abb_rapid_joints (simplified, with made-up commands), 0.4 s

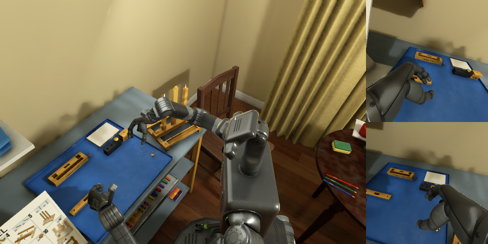R joints 45 49 -17 123 52 -100 82, 482 -255 178, 13 49 -86, 83 -53 -17, 64, tips 15 7 125, 24 86 126, 7 86 125, -10 40 66, -21 40 59. L joints 49 22 -40 94 54 -56 55, 569 -13 107, -7 -76 -64, -100 8 0, 24, tips 15 -27 124, 24 -66 125, 6 -66 125, -10 -40 66, -21 -39 60. Torso joints 244. Base. Camera 251 531 1137, 2 -70 -72, -99 -10 7
T_ROB_R: MoveAbsJ [44.9,48.6,-16.7,122.8,51.9,-99.8,82.3], v10, fine, tool0;
T_ROB_R: g_MoveTo 64.1;
T_ROB_R: Set_thumb [14.9,7.1,124.7];
T_ROB_R: Set_index [23.5,86.0,125.7];
T_ROB_R: Set_middle [6.6,86.3,125.5];
T_ROB_R: Set_ring [-9.8,40.1,66.0];
T_ROB_R: Set_little [-21.1,39.6,59.1];
T_ROB_L: MoveAbsJ [49.0,22.1,-39.6,94.0,54.0,-55.5,54.6], v10, fine, tool0;
T_ROB_L: g_MoveTo 23.7;
T_ROB_L: Set_thumb [15.1,-27.3,124.3];
T_ROB_L: Set_index [23.7,-66.1,125.4];
T_ROB_L: Set_middle [6.2,-65.9,125.0];
T_ROB_L: Set_ring [-9.6,-39.7,66.0];
T_ROB_L: Set_little [-21.0,-38.8,59.9];
Set_torso [243.9];
Set_base [0.0,0.0,0.0];

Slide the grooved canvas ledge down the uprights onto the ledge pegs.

T_ROB_R: MoveAbsJ [61.0,32.6,-33.6,101.3,36.3,-100.4,82.7], v300, fine, tool0;
T_ROB_R: Set_index [23.5,86.2,125.7];
T_ROB_R: Set_middle [6.5,85.9,125.4];
T_ROB_R: Set_ring [-9.9,40.1,65.9];
T_ROB_R: Set_little [-20.8,39.5,59.1];
T_ROB_L: MoveAbsJ [48.9,22.2,-39.6,94.1,54.0,-55.5,54.6], v10, fine, tool0;
T_ROB_L: Set_thumb [15.2,-28.0,124.3];
T_ROB_L: Set_index [23.7,-66.3,125.4];
T_ROB_L: Set_middle [6.2,-66.1,125.1];
T_ROB_L: Set_ring [-9.7,-39.8,65.7];
T_ROB_L: Set_little [-20.7,-38.8,59.9];
Set_base [0.0,-0.2,0.0];
